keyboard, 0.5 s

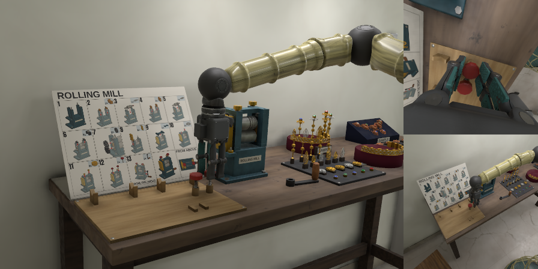R 37 336 1075, 0 100 0, 55 0 -83, 33. Base. Camera 400, 1 22 98, 100 -4 0

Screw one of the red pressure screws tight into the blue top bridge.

> r24 x33
